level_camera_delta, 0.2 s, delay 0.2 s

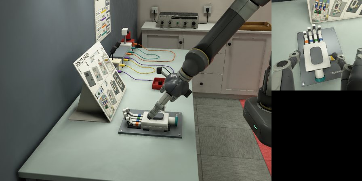R 94 551 1172, -52 83 20, 36 0 93, 107, tips 0 -66 181, 30 124 158, 0 64 182, -30 122 160. Camera 643, 0 38 93, 100 0 0

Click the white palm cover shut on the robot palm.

R500477499499500498546t500472494i500501499m500527495r500503497
